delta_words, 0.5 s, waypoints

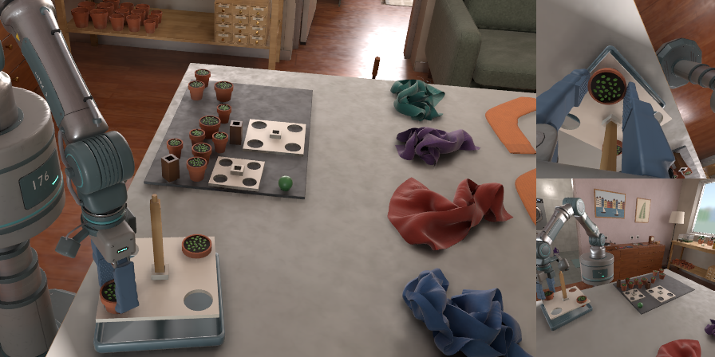R -227 723 719, -5 100 6, -60 -8 80, 54. Base. Camera 1679, 3 57 82, 100 -5 0

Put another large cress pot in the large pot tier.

R down 17 tipaway 0 close 11
